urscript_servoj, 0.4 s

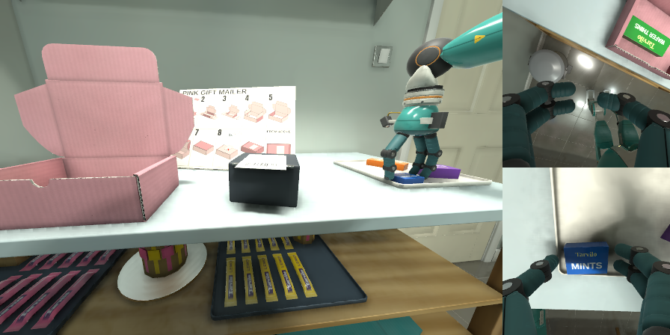R joints 138 130 -119 112 -86 81 -66, 340 -542 829, 0 -1 -100, -27 -96 0, 70, tips 0 -44 145, 12 43 146, -12 43 146. L joints 150 97 -103 119 -68 83 -40, 454 277 989, 14 -10 -98, 0 -99 10, 24, tips 0 21 130, 12 -20 131, -12 -20 131. Torso joints 364. Base. Head -28 14. Camera 175 -44 936, 86 -46 -24, -47 -88 0
servoj([2.4006, 2.2726, -2.0817, 1.9555, -1.5074, 1.4118, -1.1578]) # right
rq_move(114) # right
set_thumb([0.000, -0.044, 0.145]) # right
set_index([0.012, 0.043, 0.146]) # right
set_middle([-0.012, 0.043, 0.146]) # right
servoj([2.6150, 1.6901, -1.7922, 2.0687, -1.1836, 1.4490, -0.6970]) # left
rq_move(207) # left
set_thumb([0.000, 0.021, 0.130]) # left
set_index([0.012, -0.020, 0.131]) # left
set_middle([-0.012, -0.020, 0.131]) # left
set_torso([0.364])
set_base([0.000, 0.000, 0.0000])
set_head([-0.4899, 0.2451])

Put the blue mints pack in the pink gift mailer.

rq_move(138) # right
set_thumb([0.000, -0.038, 0.145]) # right
set_index([0.012, 0.038, 0.146]) # right
set_middle([-0.012, 0.038, 0.146]) # right
set_thumb([0.000, 0.020, 0.129]) # left
